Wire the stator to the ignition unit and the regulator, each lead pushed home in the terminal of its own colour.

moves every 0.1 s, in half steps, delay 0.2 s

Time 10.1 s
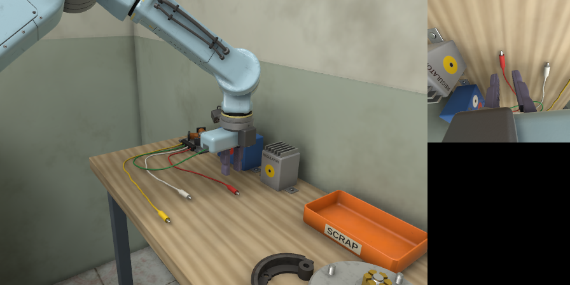C522 R517585412500600500417500444022e450491396

hold
hold
R500514500
R500528500
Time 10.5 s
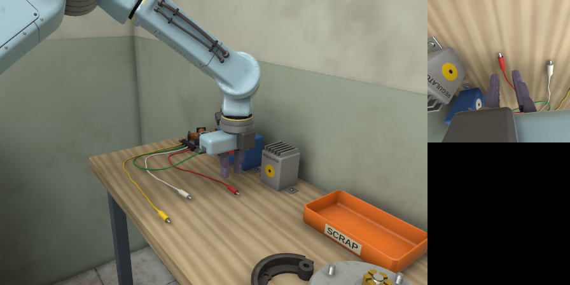C522 R517586412500600500415500448022e450492397

R502538499
R502540499
R500534500
R500520500
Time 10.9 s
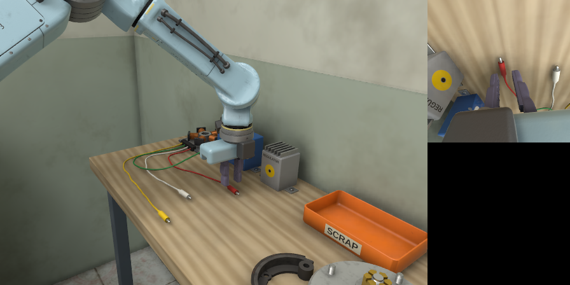C522 R517593412500600500415500447022e452495398

R500510500
R500502500
hold
hold
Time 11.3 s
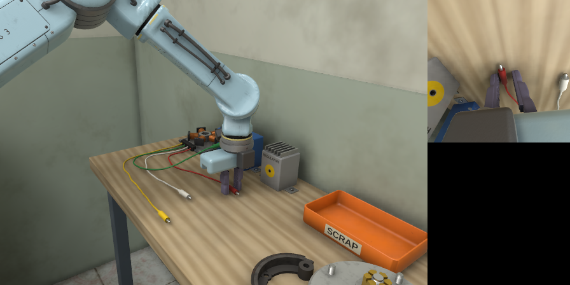C522 R517596412500600500415500448022e453497399

R500500500500500500479
hold
hold
hold
hold
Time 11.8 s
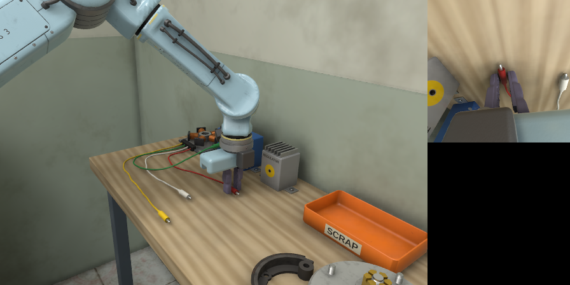C522 R517596412500600500415500448010e453497399

hold
R500494500
R501484502
R496474507500494500500
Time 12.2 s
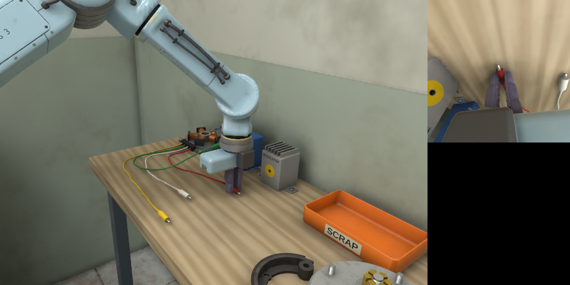C522 R517596412500600500415500447010e453497398

R492466515500482500500
R487464522500466500500
R485468529500450500500
R482476534498442501500
